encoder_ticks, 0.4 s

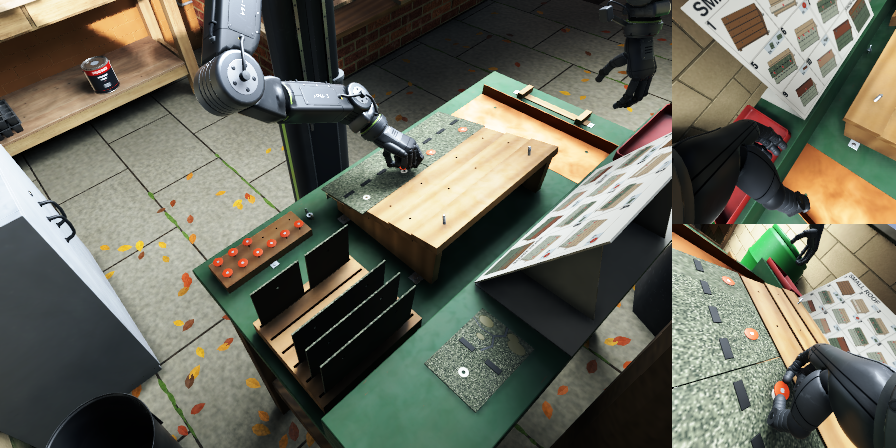R joints 48 43 -111 112 -18 -53 87, 377 -92 902, 19 0 -98, 84 51 17, 8, tips 14 24 90, 15 53 91, 5 36 57, -8 35 51, -18 34 46. L joints 55 33 -46 56 62 -74 -8, 615 280 1037, -34 0 -94, -88 34 32, 60, tips 12 -3 105, 18 -75 105, 3 -76 105, -10 -76 102, -23 -76 91. Torso joints 926. Base. Camera 892 -677 1625, -53 38 -76, 65 75 -8
2594,2539,787,3320,1839,1444,3039,8,14,24,90,15,53,91,5,36,57,-8,35,51,-18,34,46,2668,2422,1528,2689,2756,1210,1961,60,12,-3,105,18,-75,105,3,-76,105,-10,-76,102,-23,-76,91,926,0,0,2048

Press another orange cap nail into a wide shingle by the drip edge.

2577,2521,791,3273,1826,1467,3053,0,15,30,88,16,49,90,5,36,59,-8,35,52,-18,34,47,2673,2417,1527,2678,2757,1211,1956,60,13,-4,105,18,-75,105,3,-76,105,-10,-76,102,-23,-78,91,925,0,0,2048
